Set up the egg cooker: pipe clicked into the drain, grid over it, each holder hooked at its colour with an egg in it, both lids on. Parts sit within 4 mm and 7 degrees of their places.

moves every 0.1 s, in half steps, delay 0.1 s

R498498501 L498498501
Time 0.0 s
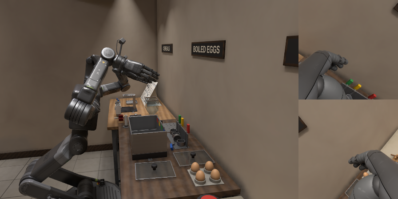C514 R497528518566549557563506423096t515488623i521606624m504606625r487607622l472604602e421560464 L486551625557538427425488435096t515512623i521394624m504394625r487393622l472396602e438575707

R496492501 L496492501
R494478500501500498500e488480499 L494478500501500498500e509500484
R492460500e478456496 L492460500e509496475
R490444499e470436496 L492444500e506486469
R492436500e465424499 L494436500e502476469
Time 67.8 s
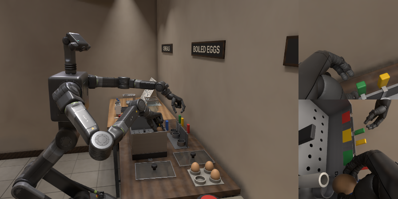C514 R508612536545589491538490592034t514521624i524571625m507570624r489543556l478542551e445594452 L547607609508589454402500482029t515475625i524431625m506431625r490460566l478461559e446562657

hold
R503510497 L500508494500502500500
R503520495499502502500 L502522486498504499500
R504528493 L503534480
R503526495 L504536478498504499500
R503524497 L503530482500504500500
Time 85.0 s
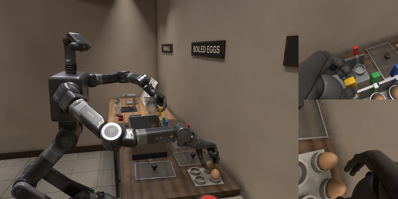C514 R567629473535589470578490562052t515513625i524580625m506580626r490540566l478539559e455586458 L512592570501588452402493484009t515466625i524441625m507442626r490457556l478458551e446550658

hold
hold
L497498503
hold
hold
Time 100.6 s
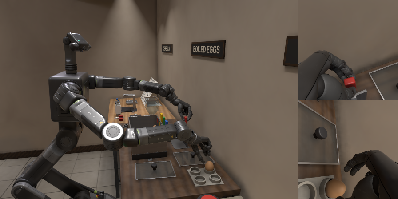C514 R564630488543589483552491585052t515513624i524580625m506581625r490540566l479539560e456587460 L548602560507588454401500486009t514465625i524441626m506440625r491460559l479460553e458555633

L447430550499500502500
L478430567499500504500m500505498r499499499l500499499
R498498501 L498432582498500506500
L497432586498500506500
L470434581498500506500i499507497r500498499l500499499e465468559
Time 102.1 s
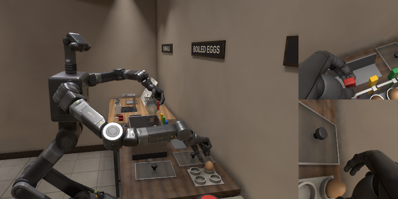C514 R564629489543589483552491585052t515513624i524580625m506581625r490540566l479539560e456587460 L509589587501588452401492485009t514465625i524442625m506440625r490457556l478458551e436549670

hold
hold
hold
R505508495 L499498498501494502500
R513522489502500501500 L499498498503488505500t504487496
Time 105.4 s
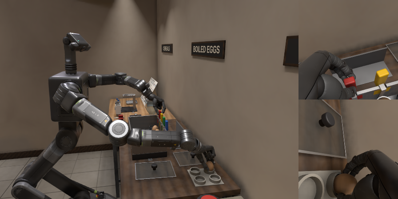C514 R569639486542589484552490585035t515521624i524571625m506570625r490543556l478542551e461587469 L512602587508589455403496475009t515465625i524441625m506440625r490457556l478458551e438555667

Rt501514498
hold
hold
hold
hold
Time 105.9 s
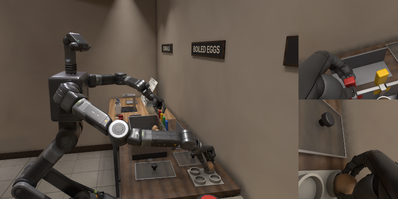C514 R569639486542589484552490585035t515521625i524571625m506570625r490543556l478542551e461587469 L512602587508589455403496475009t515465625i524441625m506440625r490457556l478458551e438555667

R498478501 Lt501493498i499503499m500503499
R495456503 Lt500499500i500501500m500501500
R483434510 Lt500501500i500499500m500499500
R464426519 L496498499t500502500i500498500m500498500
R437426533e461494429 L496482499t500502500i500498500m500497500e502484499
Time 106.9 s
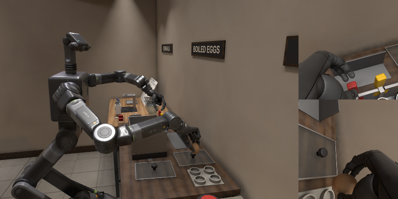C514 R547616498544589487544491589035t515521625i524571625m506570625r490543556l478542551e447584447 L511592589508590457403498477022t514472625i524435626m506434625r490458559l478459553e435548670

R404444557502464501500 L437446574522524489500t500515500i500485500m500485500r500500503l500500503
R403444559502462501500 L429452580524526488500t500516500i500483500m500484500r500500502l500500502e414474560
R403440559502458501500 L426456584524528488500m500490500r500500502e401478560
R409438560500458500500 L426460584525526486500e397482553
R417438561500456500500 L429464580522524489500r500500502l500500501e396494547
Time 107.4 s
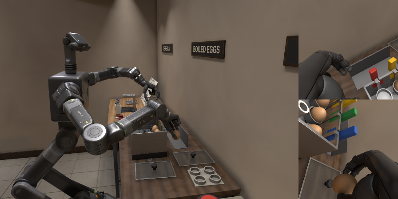C514 R525603512546589501516491598035t515521625i524571625m506570625r490543556l478542551e443581441 L496580607511595472401510497058t515489624i524416625m507416625r490459565l478460558e415542684

R425444563499456502500 L433468573519520491500r500501501
R431452571501456502500 L447474558512514495500
R439464579502458501500 L462482542507508496500
R446484591500458500500 L482490522l501501501
R456504600500458500500 L494494509502502501500
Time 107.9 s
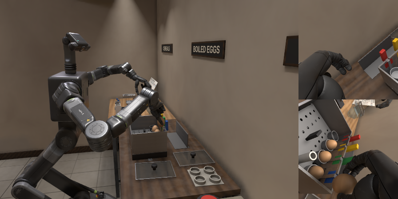C514 R508593529543589516481491598035t515521625i524571625m506570625r490543556l478542551e449580446 L484574622515597482402517511060t515491624i524415625m507416625r490460566l478460559e397543690

R461520607500460500500
R466532609502464501500 L500498500
R467538607500466500500e538524574
R465542607500468500500t500514497
R467542607500478500500
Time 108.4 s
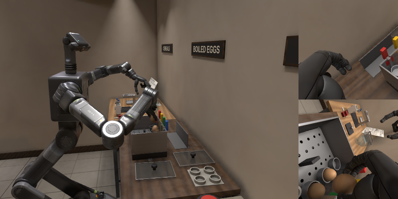C514 R500599556535589528452491587035t515521625i524571625m506570625r490543556l478542551e459586464 L483574623514597482402516512060t515491624i524415625m507416625r490460566l479461560e398543690

R473544607502488501500
R491546603
R510544594
R524534573
R524522550
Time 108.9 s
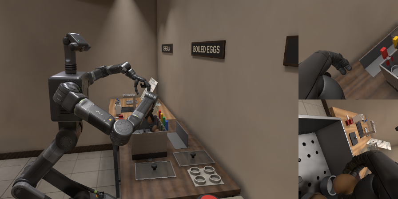C514 R498610580532589531445491583035t513521625i524571625m506570625r490543556l478542551e464591483 L483574623514597482402516511060t515491624i524415625m507416625r490460566l479461560e398543690

R515512523
R505502505
hold
hold
Rt503514497m500497499
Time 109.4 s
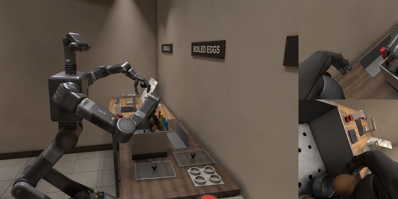C514 R501613585533589532445491583035t514521625i524571625m506569625r490543556l478542551e465592487 L483574623514597482402516512060t515491624i524415625m507416625r490460566l479461560e398543690

R500502500
R500512500
R500522500
R498526499
R498526499
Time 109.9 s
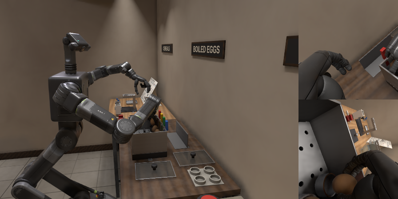C514 R501616585533589532445490583035t515520625i524571625m506569625r490543556l478542551e464593487 L483574623514597482402516512060t515491624i524415625m507416625r490460566l479461560e398543690

R498526501
R497524503
R495530503
R497518505
Rt500514497i499493499
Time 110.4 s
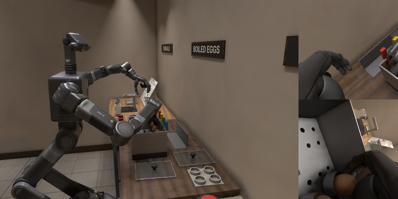C514 R501621584532589533445490583035t515521625i524571625m506569625r490543556l478542551e462595486 L483574623514597482402516512060t515491624i524415625m507416625r490460566l479461560e398543690

Rt500507499i499497500m500499500
Rt501500500i500499500m500499500
Rt500499500i500501500m500501500
Rt500499500i500502500m500502500
Rt500498500i500503500m500504500
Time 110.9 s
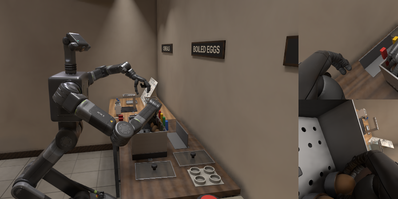C514 R501622584533589533445490583037t515519625i524572626m506568625r490543556l478542551e462596486 L483574623514597482402516511060t515491624i524415625m507416625r490460566l479461560e398543690

Rt500497500i500503500m500506500
Rt500496500i500503500m500508500
Rm500509500
Rt500499500m499510500
hold
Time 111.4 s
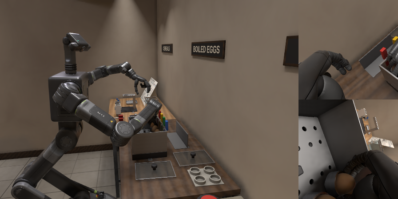C514 R502622584533589533445490583044t515515625i524576626m506571625r490543556l478542551e462596486 L484574622514597482402516512060t515491624i524415625m507416625r490460566l479461560e398543690

Rm499510500
hold
Rm500510500
hold
R492486508m500510501
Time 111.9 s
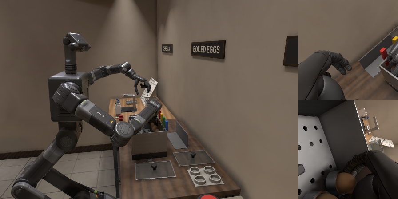C514 R502622584533589533445490583045t515515625i524577626m506573624r490543556l478542551e462596486 L484574622514597482402516512060t515491624i524415625m507416625r490460566l479461560e398543690

R492466508m499510501
R491444504m499511501
R489430493m499510500
R487424470t500503500i500499500m499505500r500498511l501497509
R488422439m500502500
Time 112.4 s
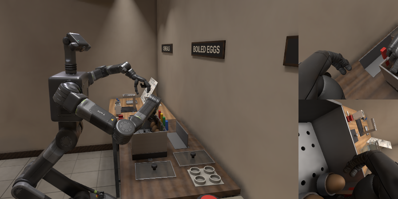C514 R500611582533589532445490583048t515516625i524576626m506581625r490542557l478541552e464592484 L483574623514597482402516511060t515491624i524415625m507416625r490460566l479461560e397543690

R496416414498504499500m500497501r500498509e502460430
R506416402498508499500m500496500r500500502l500500502
R528424412498516499500m500496500
R556436430496522499500
R588454451496528499500
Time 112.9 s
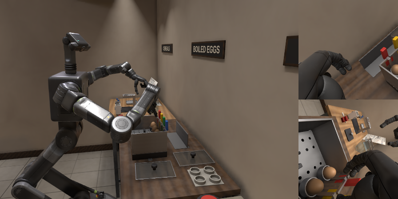C514 R504593563536589528453492588043t515518625i524576626m506576625r490540566l479539559e464582470 L483574623514597482402516512060t515491624i524415625m507416625r490460566l479461560e398543690

R607476465496532499500
R609506465496536499500
R602530453495538497500
R587552439495538497500
R575564429495538497500
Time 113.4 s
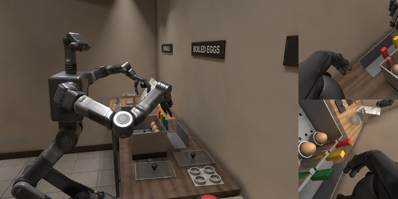C514 R529595551543589513479496598043t515518625i524576626m506576625r490540566l479539559e466579471 L483574623514597482402516511060t515491624i524415625m507416625r490460566l479461560e397543690

R565574426495536497500
R560580425495534497500
R555586426494530498500
R549586426496526499500
R545588427499518498500
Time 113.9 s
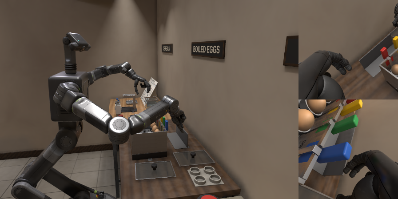C514 R543615533545589497506500600043t515518625i524576626m506576625r490540566l479539559e461584466 L483574623514597482402516511060t515491624i524415625m507416625r490460566l479461560e397543690

R540584428499510498500
R534574437
R523554452
R512536470
R506514487
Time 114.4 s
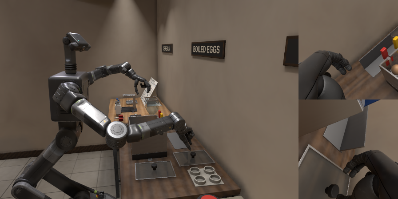C514 R551631520545589495510501599043t515518625i524576626m506576625r490540566l479539559e459589466 L483574623514597482402516511060t515491624i524415625m507416625r490460566l479461560e397543690

hold
hold
R504508499
R509520496
R514528495
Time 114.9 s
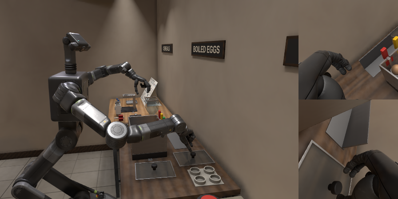C514 R552634519546589495510501599043t515518625i524576626m506576625r490540566l479539559e459589468 L483574623514597482402516511060t515491624i524415625m507416625r490460566l479461560e397543690

R516530496502500501500
R515528498
R511524497
R505514497
hold
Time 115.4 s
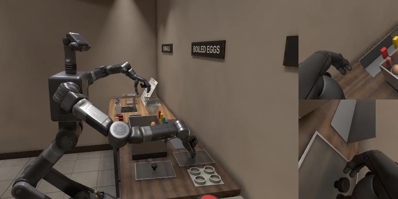C514 R555640519545589496510500599043t515518625i524576626m506576625r490540566l479539559e461590472 L483574623514597482402516512060t515491624i524415625m507416625r490460566l479461560e397543690

hold
Rt500503500i500496500m500497500
Rt500505500i500494500m500495500
Rt500505500i500494500m500495500
Rt500505500i500494500m500495500
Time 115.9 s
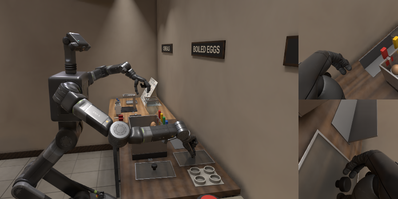C514 R555640518545589496510500599034t515522625i524570626m506571625r490540566l479539559e461590472 L483574623514597482402516511060t515491624i524415625m507416625r490460566l479461560e397543690

Rt500505500i500494500m500495500
Rt500506500i500494500m500495500
Rt500506500i500494500m500495500
Rt500500499i500499500m500495500
Rm500495500
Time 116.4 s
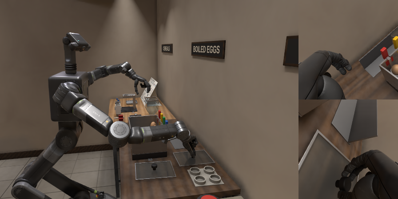C514 R555640518545589496510500599025t515525625i524565626m506564626r490540566l479539559e461590472 L483574623514597482402516511060t515491624i524415625m507416625r490460566l479461560e397543690

Ri499499499m500495500
Rt500508499i499494499m500499499
Rt501514497i499492498m500499498r500500498l500500498
R501494498m500499498r500500497l501500497
R500476500m500497498e505488491
R500454500t501511498r500500497l501501497e507480483
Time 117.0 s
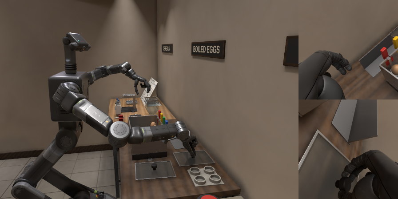C514 R555640518545589495510500599023t515526624i524565626m506563625r490540563l479539557e461590472 L483574623514597482402516512060t515491624i524415625m507416625r490460566l479461560e397543690

R499422498t501512498m500496499r500500497
R497400495t501513498i498491498m500496499l500500498
R494380492t501514497m500495499r500500497l500500498
R490378491i498490497m500495498l500500498
R481378487t501514496r500501497l500501498
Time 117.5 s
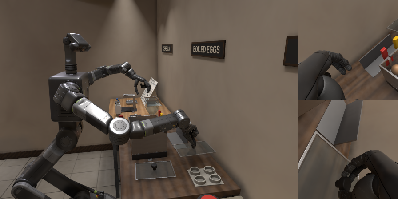C514 R555620517545589495510500599023t515527625i524565626m506563625r490540560l479540554e462582466 L483574623514597482402516512060t515491624i524415625m507416625r490460566l479461560e397543690

R471380484l500501498
R453386481
R435398480r500501499l500501499e480466445
R415416485e469474438
R400432494e463480438
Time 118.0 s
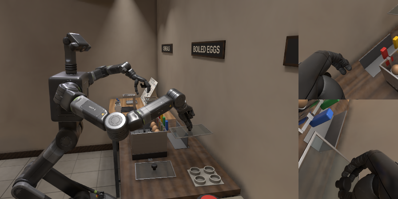C514 R545594514546589495510500599022t515526625i524565626m506563625r490541557l478541551e459574454 L483574623514597482402516512060t515491624i524415625m507416625r490460566l479461560e397543690

R389448505r499501499e458488441
R382460514500498500500
R380472522
R381480528
R382488532
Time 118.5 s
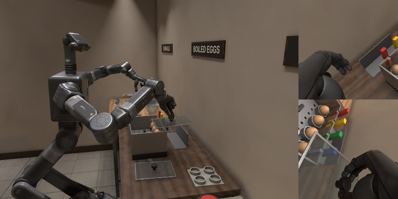C514 R518584517546589495509500600022t515526625i524564626m506563625r490542556l478542551e449571442 L483574623514597482402516511060t515491624i524415625m507416625r490460566l479461560e398543690

R384498539
R388512546
R396526555
R422544560
R452556564
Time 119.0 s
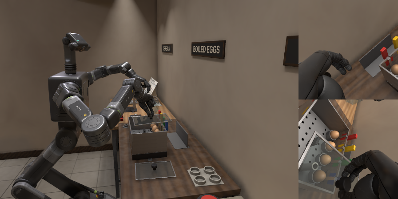C514 R493586527546589496509500600022t515526625i524564626m506563625r490542556l478542551e445573440 L483574623514597482402516512060t515491624i524415625m507416625r490460566l479461560e398543690

R485552554
R503540542
R509520521
hold
hold
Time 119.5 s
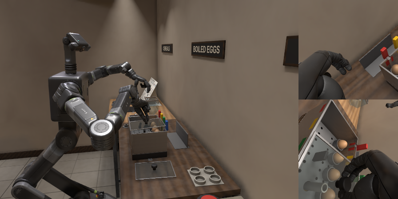C514 R490596538545589496509500600022t515526625i524565626m506563625r490542556l478542551e449580446 L483574623514597482402516511060t515491624i524415625m507416625r490460566l479461560e398543690

hold
hold
hold
R501498498
hold
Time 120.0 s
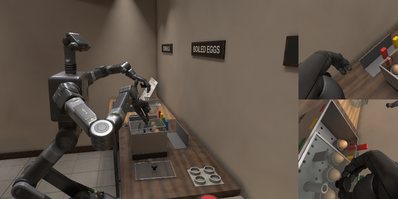C514 R490596538546589496509500600022t515526625i524565626m506563625r490542556l478542551e449580446 L483574623514597482402516512060t515491624i524415625m507416625r490460566l479461560e398543690

hold
hold
R503506503503498505500
R508516508504498509500
R508520510
R503518505501500504500
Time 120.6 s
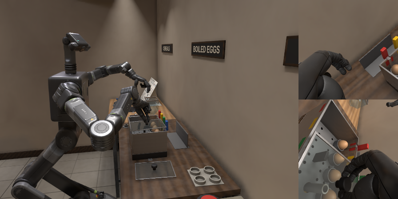C514 R491598539542591498508499600022t515526625i524565626m506563625r490542556l478542551e449581447 L483574623514597482402516511060t515491624i524415625m507416625r490460566l479461560e398543690

R498516501
R498514499
R498508499
R498502499
hold
